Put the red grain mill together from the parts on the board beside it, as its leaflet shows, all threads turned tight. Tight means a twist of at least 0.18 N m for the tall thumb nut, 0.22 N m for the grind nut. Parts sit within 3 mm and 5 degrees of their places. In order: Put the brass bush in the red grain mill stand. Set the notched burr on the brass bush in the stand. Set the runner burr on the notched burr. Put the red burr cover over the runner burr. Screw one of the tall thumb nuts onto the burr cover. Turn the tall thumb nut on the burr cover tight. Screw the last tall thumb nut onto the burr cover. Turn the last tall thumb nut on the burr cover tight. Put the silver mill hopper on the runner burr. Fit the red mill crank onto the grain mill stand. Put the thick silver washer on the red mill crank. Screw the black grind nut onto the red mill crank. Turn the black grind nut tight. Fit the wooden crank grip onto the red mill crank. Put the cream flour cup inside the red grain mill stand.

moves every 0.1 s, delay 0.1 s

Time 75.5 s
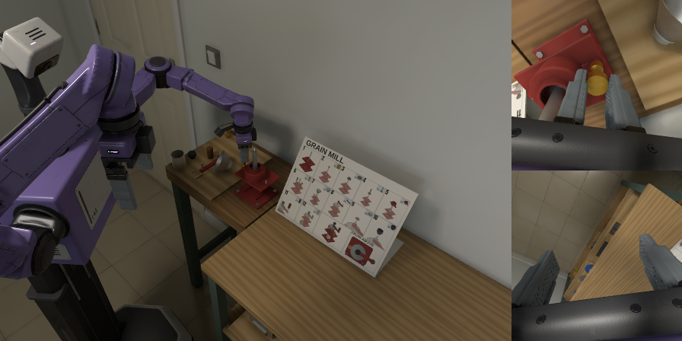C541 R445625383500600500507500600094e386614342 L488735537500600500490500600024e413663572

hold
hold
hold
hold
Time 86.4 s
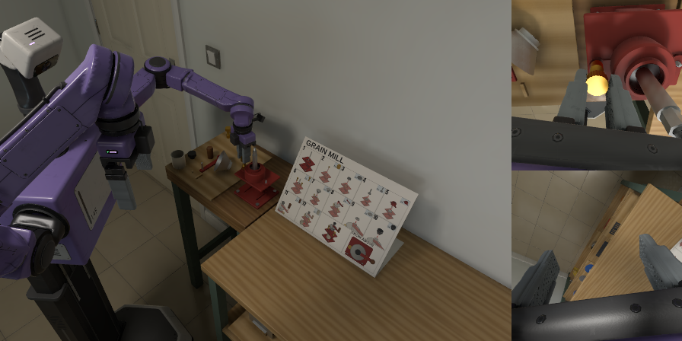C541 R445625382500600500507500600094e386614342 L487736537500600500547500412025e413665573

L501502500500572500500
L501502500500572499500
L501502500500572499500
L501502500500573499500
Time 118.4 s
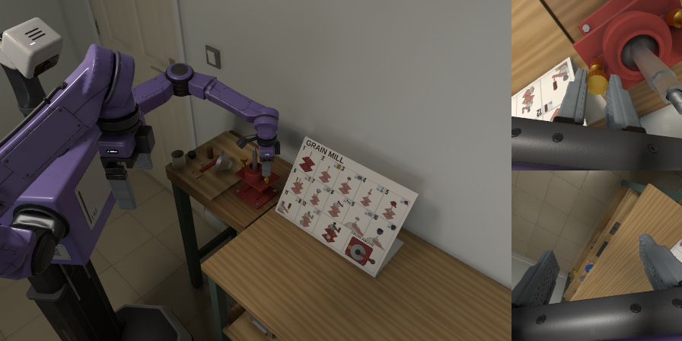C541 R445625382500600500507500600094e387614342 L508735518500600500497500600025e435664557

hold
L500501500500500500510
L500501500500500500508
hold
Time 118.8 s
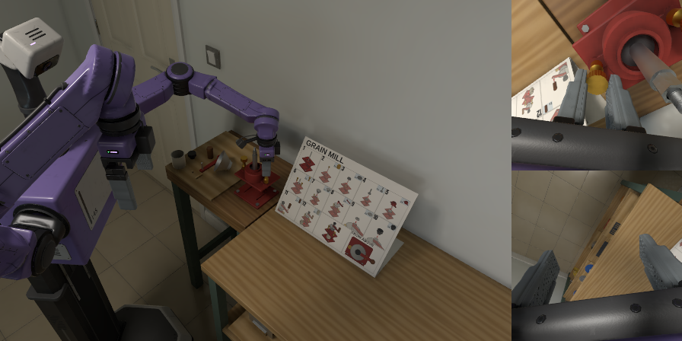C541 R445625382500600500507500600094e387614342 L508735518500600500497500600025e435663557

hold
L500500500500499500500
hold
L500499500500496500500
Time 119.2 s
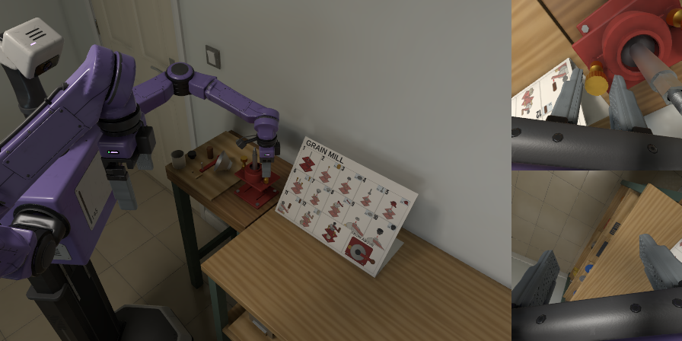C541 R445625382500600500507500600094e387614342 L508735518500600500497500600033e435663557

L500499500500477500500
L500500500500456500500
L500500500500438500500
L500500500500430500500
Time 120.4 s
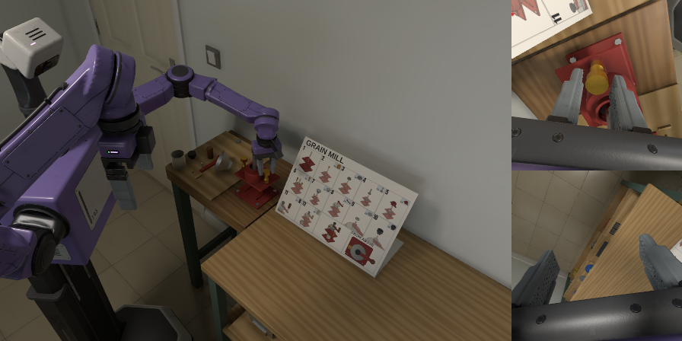C541 R445625382500600500507500600094e387614342 L508735518500600500406500467033e435666558

L500500500500426500500
L500500500500426499500
L500500500500426499500
L500500500500426500500
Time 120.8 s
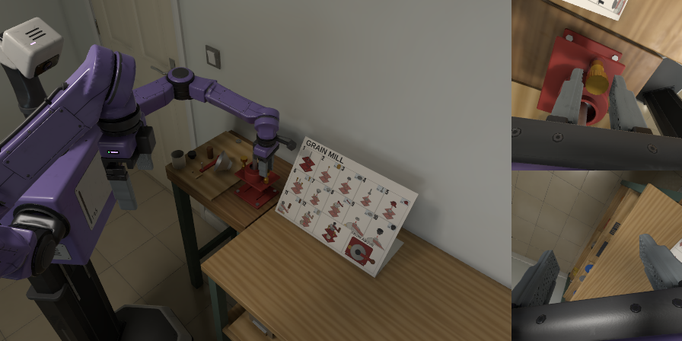C541 R445625382500600500507500600094e387614342 L508735518500600500468500405033e435669558

L500500500500426500500
L500500500500426500500
L499500500500426500500
L500500500500426500500e500509501
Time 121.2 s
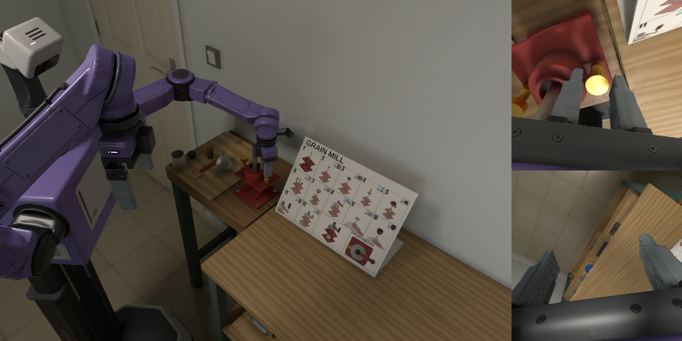C541 R445625382500600500507500600094e387614342 L508735518500600500538500407033e435670558

L500500500500426500500
L500500500500426500500
L500500500500426500500
L500500500500426500500
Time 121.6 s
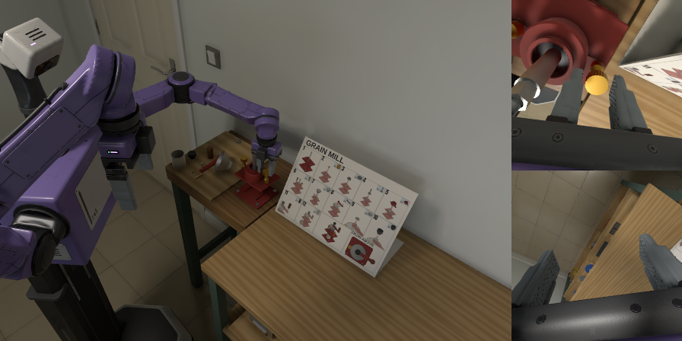C541 R445625382500600500507500600094e387614342 L508735518500600500593500463033e435672558

L500500500500426500500
L500500500500426500500
L500500500500426500500
L499500500500426500500e498510501
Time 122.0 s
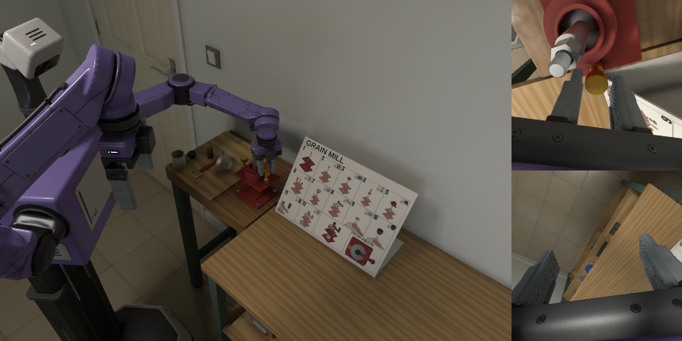C541 R445625382500600500507500600094e387614342 L508735518500600500586500551033e434674559

L499500500500426500500
L500500500500428500500
L500499499500441500500e499516499
L500499499501456500500e500532495
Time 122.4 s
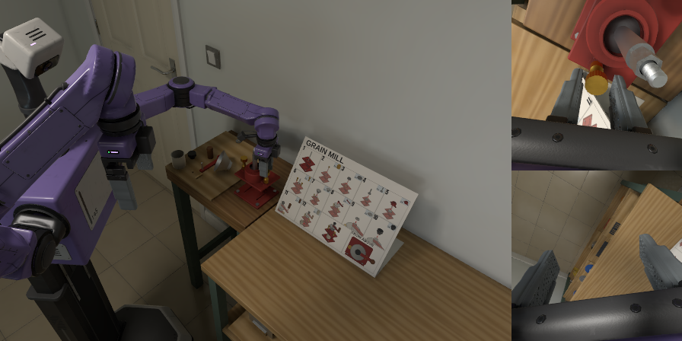C541 R445625382500600500507500600094e387614342 L508735518500600500533500594033e434677559

L500500499500468500500e499547491
L500501500500473500500e498553487
L500501501500474500500e498550484
L500501502500476500500e498543483
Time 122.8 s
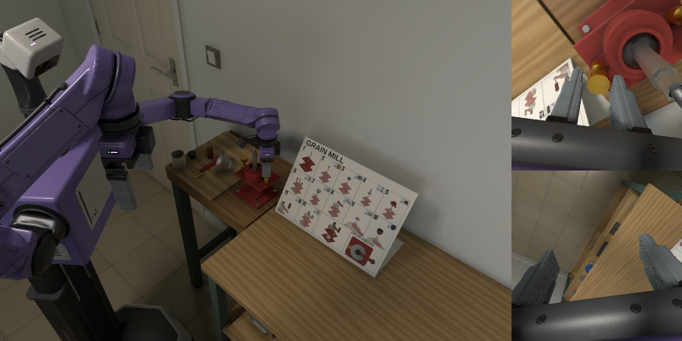C541 R445625382500600500507500600094e387614342 L508735518500600500496500600033e434688556

L500500501500482500500
L500500501
hold
hold
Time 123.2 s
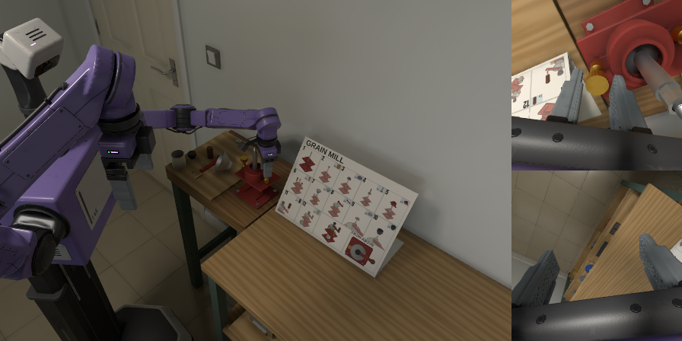C541 R445625382500600500507500600094e387614342 L508735518500600500477500597033e434699552

hold
hold
L500500500500500500483
hold
hold
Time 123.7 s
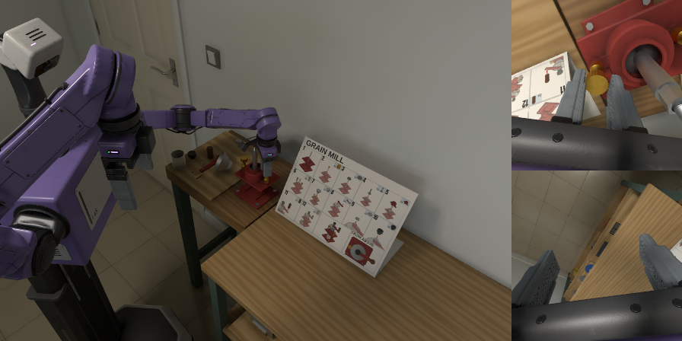C541 R445625382500600500507500600094e387614342 L508735518500600500477500597025e434699552

hold
L500500500500512500500
L500500500500533500500
L500500500500553500500
L500500500500565500500
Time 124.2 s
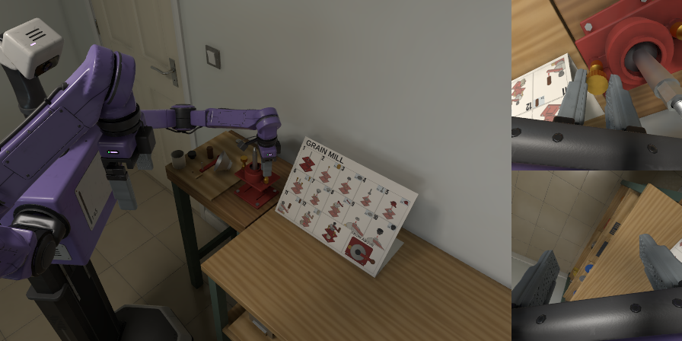C541 R445625382500600500507500600094e387614342 L508735518500600500488500599025e434698552

L500500500500570500500
L500500500500571500500
L500500500500572500500
L500500500500572500500
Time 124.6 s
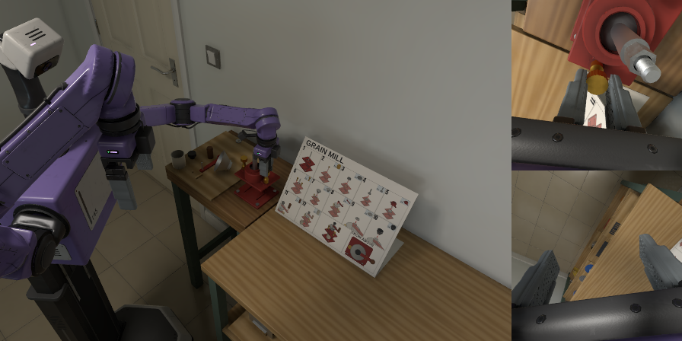C541 R445625382500600500507500600094e387614342 L508735518500600500557500582025e434694555

L500500500501572500500
L500500500501572500500
L500500500501572500500
L500500500500573500500
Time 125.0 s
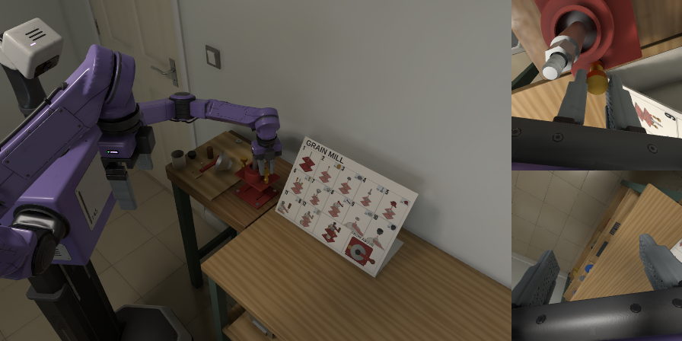C541 R445625382500600500507500600094e387614342 L508735518500600500598500517025e434689557

L500500500500573500500
L500500500500572500500
L500500500500572500500e500491502
L500500500501572500500
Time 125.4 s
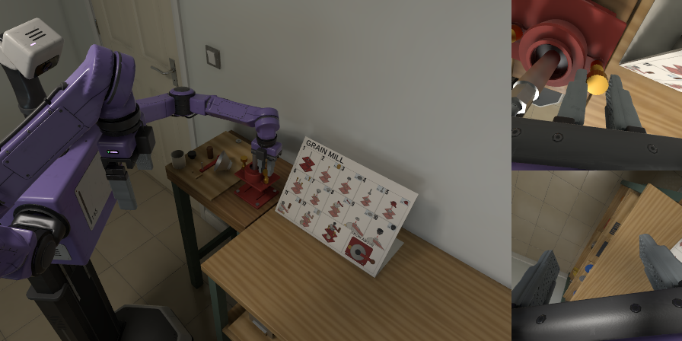C541 R445625382500600500507500600094e387614342 L508735518500600500581500442025e434685558

L500500500501572500500
L500500500501573500500
L500500500500573500500
L500500500501573500500e500493501
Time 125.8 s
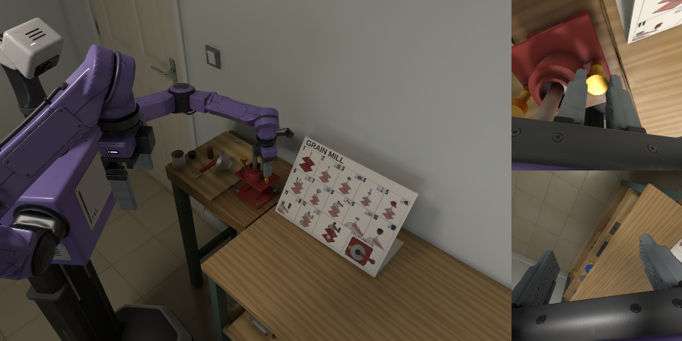C541 R445625382500600500507500600094e387614342 L508735518500600500516500401025e434682558

L500500500501572500500
L500500500501572500500
L500500500501572500500
L500500500500572500500
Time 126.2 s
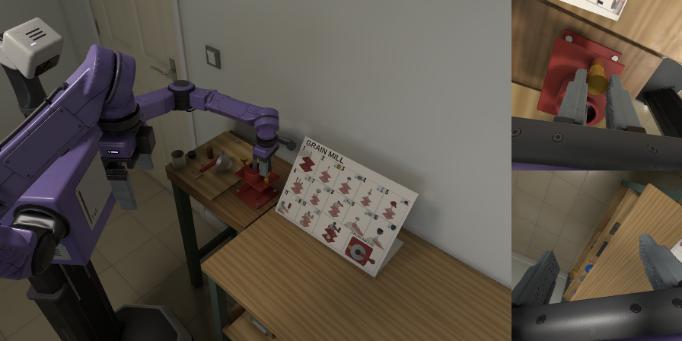C541 R445625382500600500507500600094e387614342 L508735518500600500441500419025e434679558

L500500500500572500500
L500500500500572500500e499494501
L500500500500573500500
L500500500501573500500
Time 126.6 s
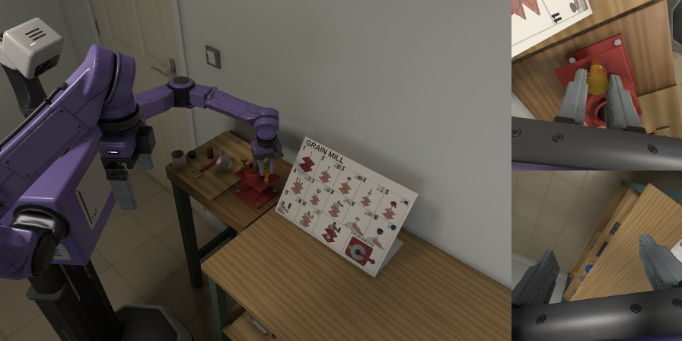C541 R445625382500600500507500600094e387614342 L508735518500600500401500485025e434676559

L500500500501573500500
L500500500501572500500
L500500500500572500500e500494500
L500500500500572501500
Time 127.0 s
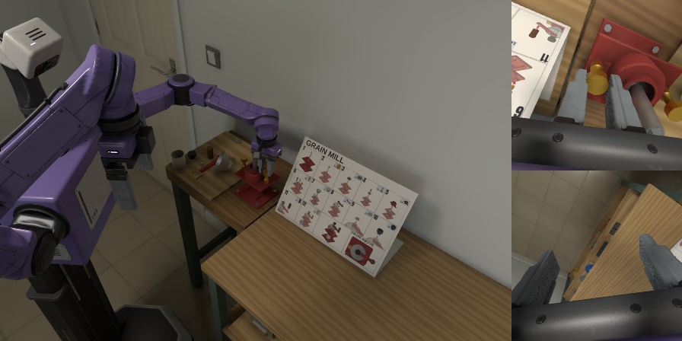C541 R445625382500600500507500600094e387614342 L508735518500600500420500560025e434674559

L500500500500561501500
L500500500500540500500
hold
L499500500500508500500
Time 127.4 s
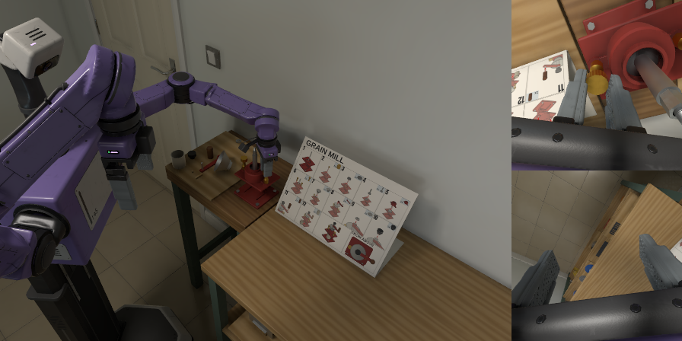C541 R445625382500600500507500600094e387614342 L508735518500600500478500598025e434672558

hold
hold
hold
L500500500500505500500
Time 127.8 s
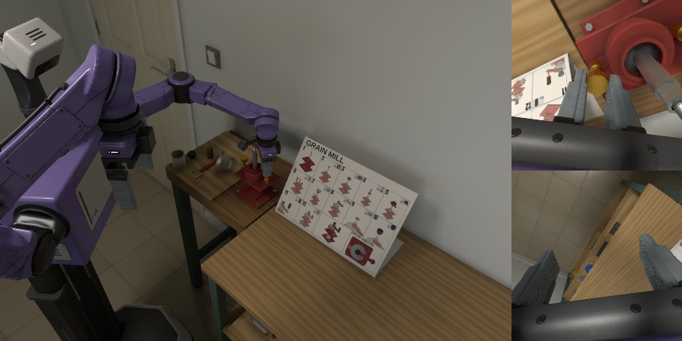C541 R446625382500600500507500600094e387614342 L508735518500600500482500598025e434672558

L500500500500509500500
L500501498500513500500e502487497
L500500500500514500500e503472495
Le502470495
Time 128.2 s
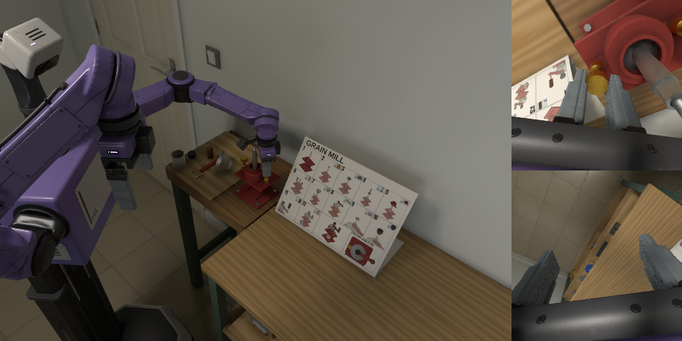C541 R445625382500600500507500600094e387614342 L508735518500600500490500599025e435671558

L500500501
hold
hold
hold
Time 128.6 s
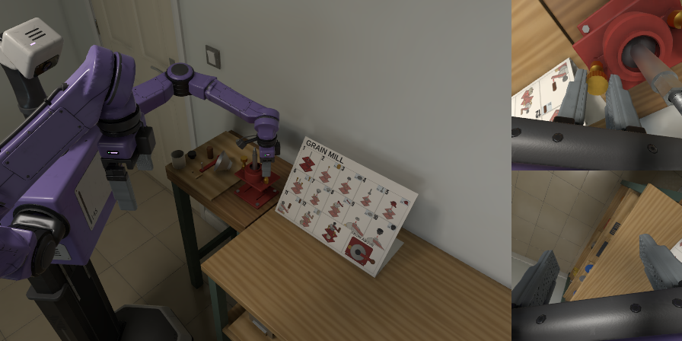C541 R445625382500600500507500600094e387614342 L508735518500600500496500600025e435664557

L500500501500501500510
hold
hold
hold
hold
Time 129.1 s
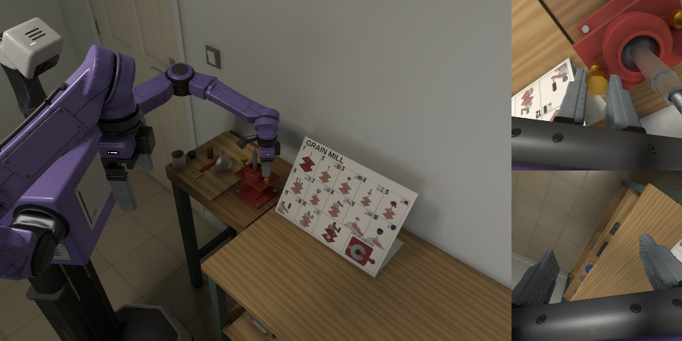C541 R445625382500600500507500600094e387614342 L508735518500600500496500600027e435664557

hold
hold
L500499499500489500500
L500499499500473500500
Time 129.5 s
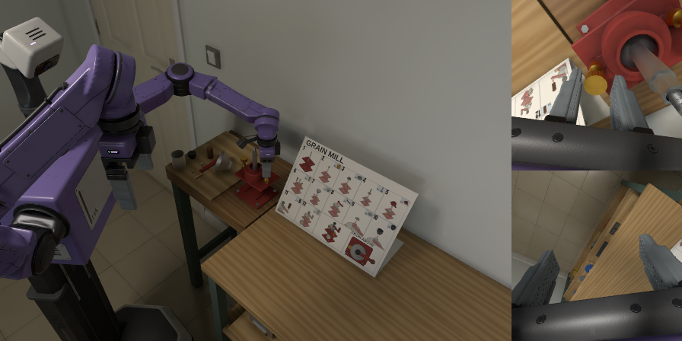C541 R445625382500600500507500600094e387614342 L508735518500600500497500600035e435664557

L500498499500458500500
L500498500501449500500
L500498500501446500500
L500498500500445499500
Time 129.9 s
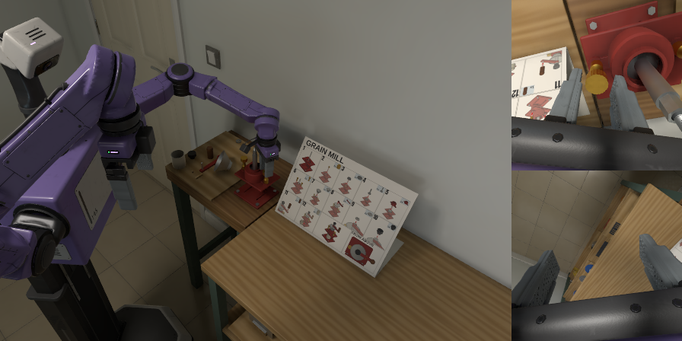C541 R445625382500600500507500600094e387614342 L508735518500600500448500586035e435664557

L500490500500452499500
L499478500500464499500
L500460500500474500500
L499446500500478500500
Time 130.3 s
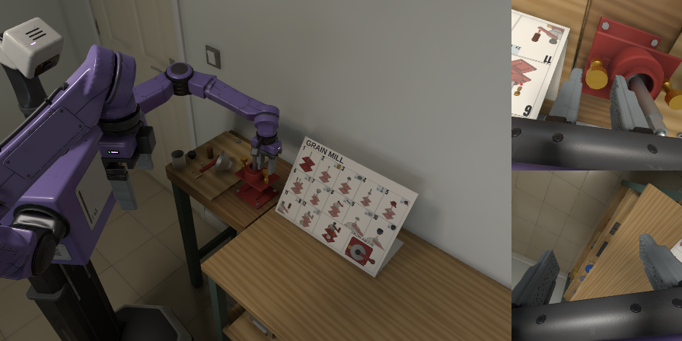C541 R446625382500600500507500600094e387614342 L508731518500600500418500557035e435664557

L498438502499478500500
L494437505499477499497
L487449514497477497500e479490516
L477467524495478495500
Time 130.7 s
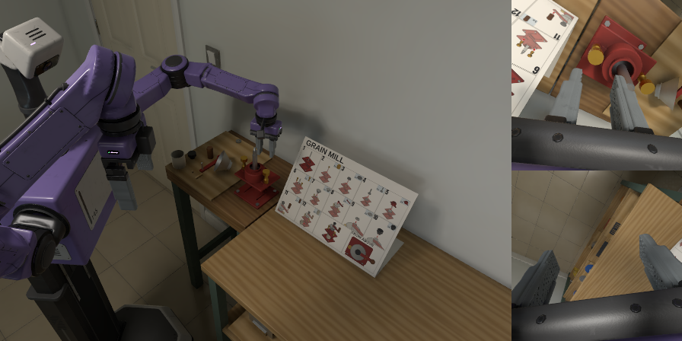C541 R445625382500600500507500600094e387614342 L507712519501600499406501535032e433657558

L468489534493481493500
L462509541492485492500
L460522544492488491500
L459530544492490490497
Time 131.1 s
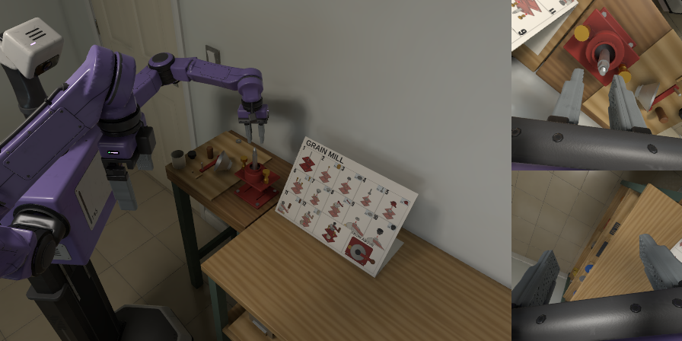C541 R445625382500600500507500600094e387614342 L497708530510599493402511515032e420660569

L459532543492491490500
L459533543492491490500
L459533543492491490500
L459533544492491491497
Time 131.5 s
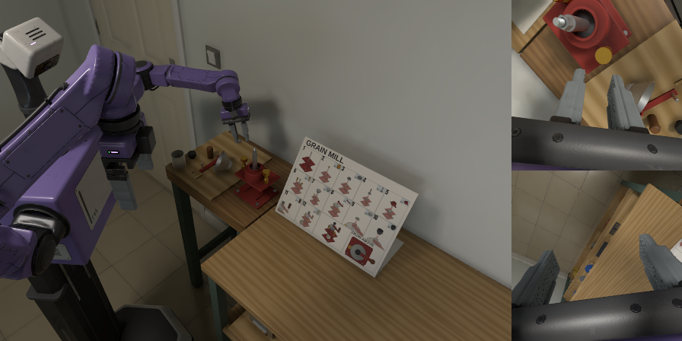C541 R445625382500600500507500600094e387614342 L485718544522597486403523503029e397671578

L459533544492491491500
L459532544492491490500
L460533543492491490500
L461533542492491490500
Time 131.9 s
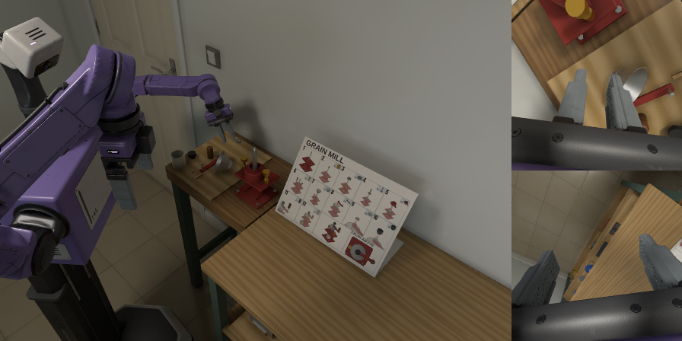C541 R445625383500600500507500600094e387614342 L472729558534592480406533491026e373682578

L469533535494493492500
L480533524496495495500
L491527512498497497500
hold
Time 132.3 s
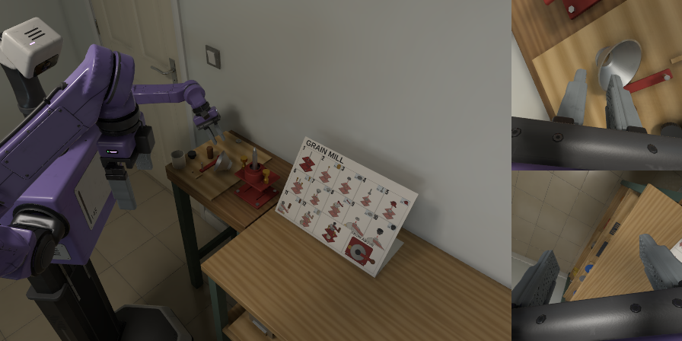C541 R445624382500600500507500600094e387614342 L463739568543587477410540482026e356690572

hold
L500502500
hold
hold
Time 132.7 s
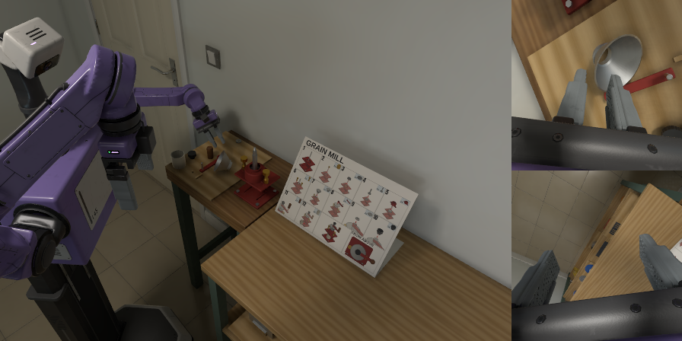C541 R446625382500600500507500600094e387614342 L462742569544587477411540481026e355691571

L504508498499499501500
L509517495
L514524493
L515527492
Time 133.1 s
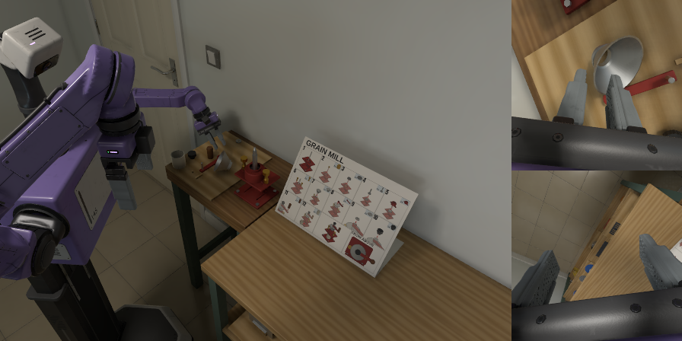C541 R445625382500600500507500600094e387614342 L464745568544587476410539480026e356692572

L513524493
L510520495
L506512497
hold
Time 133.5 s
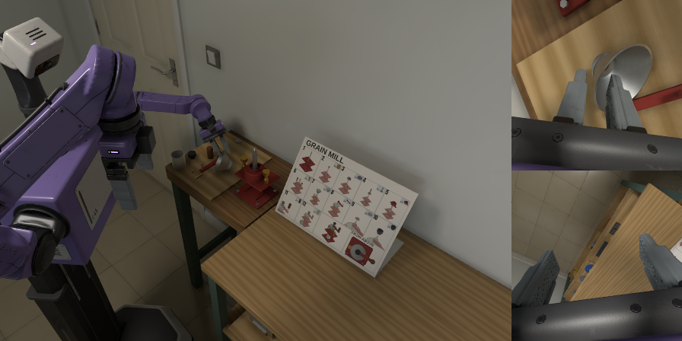C541 R445625382500600500507500600094e387614342 L468753566543587476410539479026e361692573

hold
L500500499500500500474
hold
L500500500
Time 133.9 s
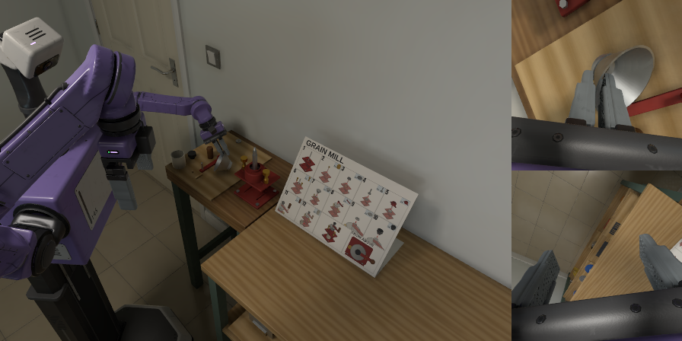C541 R445625382500600500507500600094e387614342 L468754566543587476410539479004e362692574

hold
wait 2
L498489497500498501500
L497479494500495502500
L498474491499489504500
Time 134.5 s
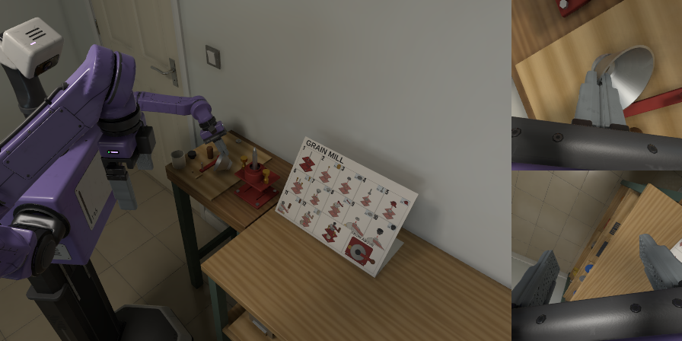C541 R445625383500600500507500600094e387614342 L468752566543587477410539479003e362692574

L500475491498483506500
L502477492498479507500
L504479492498477508500
L504480493498477509500
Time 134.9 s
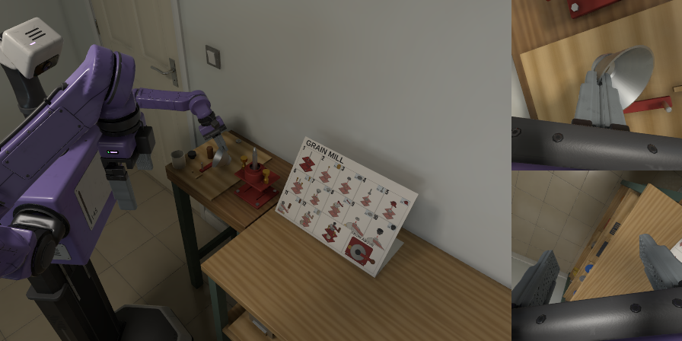C541 R445625382500600500507500600094e387614342 L468745563541589483413533462003e361691574

L504481493498477509500
L502481493497477509500
L502480493497477508500
L501480493497477508500
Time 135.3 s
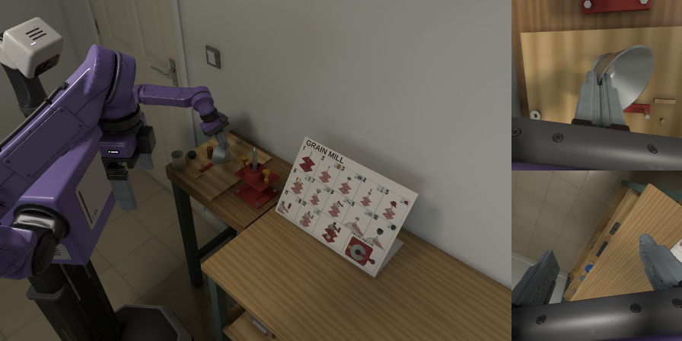C541 R445625382500600500507500600094e387614342 L469739561536593490423523440003e366688576

L501480493497476508500
L502481493496476507500
L502481492495476507500
L502481492494477506500
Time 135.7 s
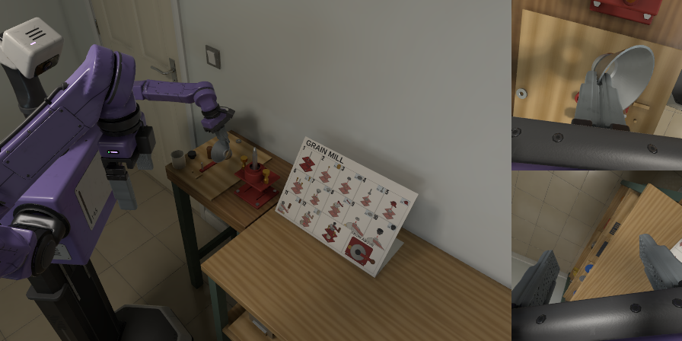C541 R445625382500600500507500600094e387614342 L470732558529596495442514420003e372685578

L502480492494477506500
L501481492493477506500
L502481491493477506500
L503481490492477505500
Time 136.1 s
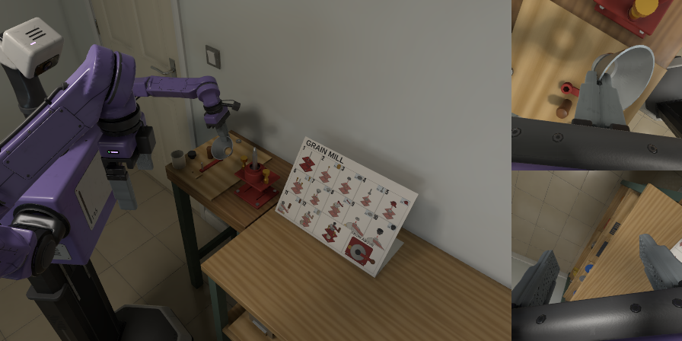C541 R445625382500600500507500600094e387614342 L470726556523597495464504407003e377683579

L503481490493477505500
L504481490493477504500
L504481490492477504500
L505482489492477504500
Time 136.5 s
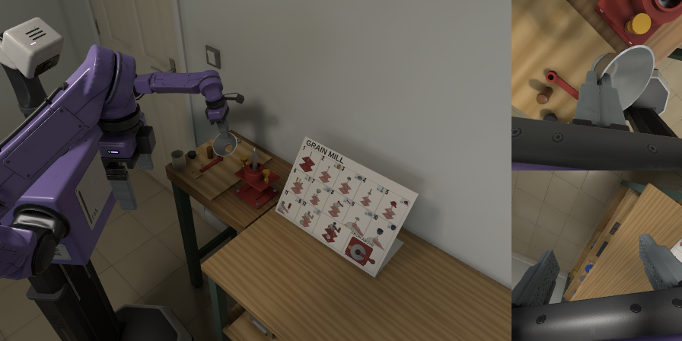C541 R445625382500600500507500600094e387614342 L471721553520598493485496401003e380681579

L505482488491476503500
L506482488492476502500
L507482487491476501500
L508482487491477500500
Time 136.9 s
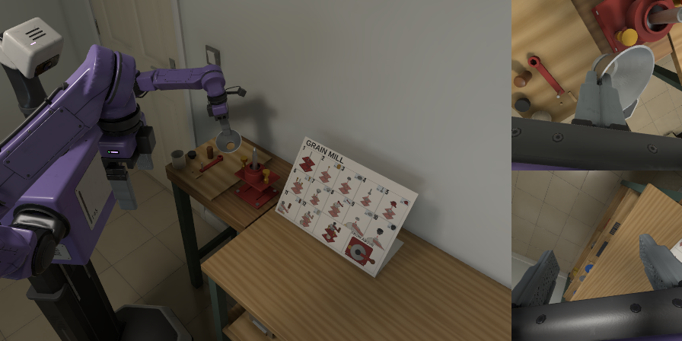C541 R445625382500600500507500600094e387614342 L473715549519598489512487402003e384679579

L508482486491477500500
L509482486491477499500
L509482486491477499500
L510482486491477498500
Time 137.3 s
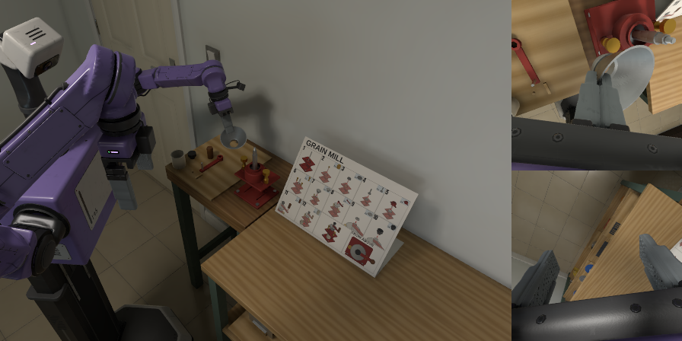C541 R445625382500600500507500600094e387614342 L476709545523596485536478410003e386678579

L510483486491477498500
L510483486491477498500
L511483486492477497500
L511482486492476497500
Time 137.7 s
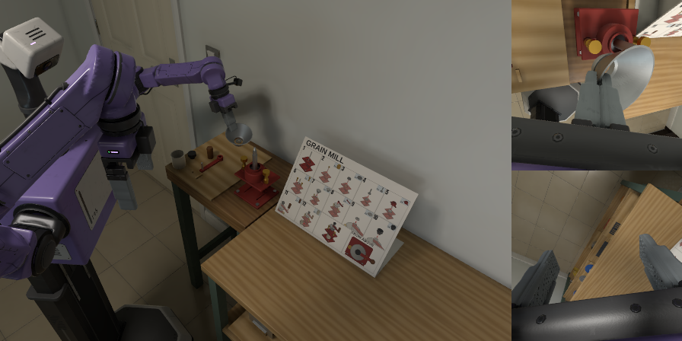C541 R445625382500600500507500600094e387614342 L479704541528594483557469424003e388677579

L511482486492476496500
L511483486492476495500
L511483486493477494500
L511483487494477494500
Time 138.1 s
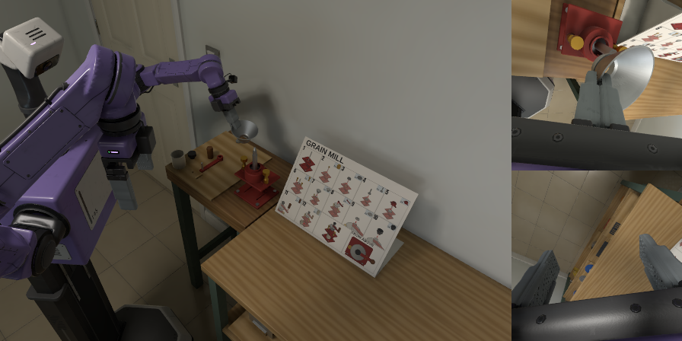C541 R445625382500600500507500600094e387614342 L482699536537591483573460445003e390675579

L511483487494477493500
L510483488494477493500
L510483489494477493500
L509487489494477493500
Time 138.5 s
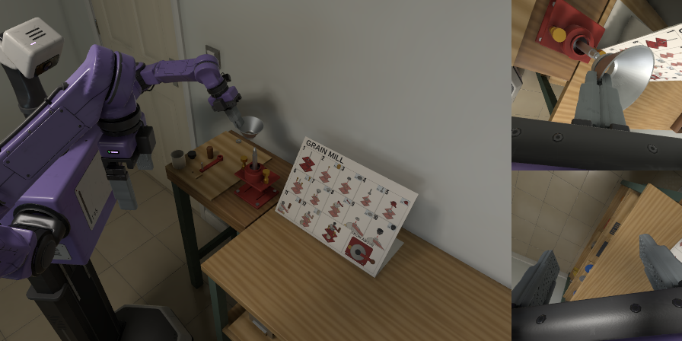C541 R445625382500600500507500600094e387614342 L486693532547588488581452467003e392673579

L509494490494478494500
L507510492494481494500
L505526494496486496500
L502535496497491497500
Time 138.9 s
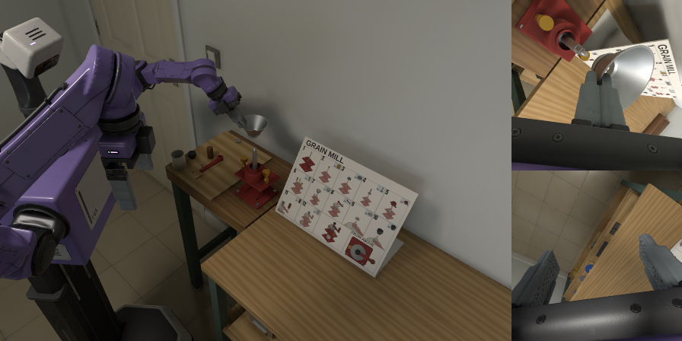C541 R445625382500600500507500600094e387614342 L489694529555583495583445492003e393672579

L501535498
L499525499
hold
hold
